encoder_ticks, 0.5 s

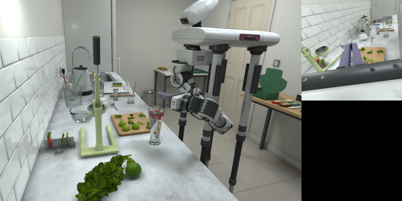R joints -116 56 59 101 29 93 60, 487 303 1140, 50 -86 3, -86 -51 -3, 6. Torso joints 666. Base. Camera 803 1094 1376, -31 -90 -30, -95 31 4
727,2690,2719,3194,2383,3104,2733,6,666,0,0,2048

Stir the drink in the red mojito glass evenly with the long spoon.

758,2732,2736,3177,2397,3083,2698,0,666,0,0,2048
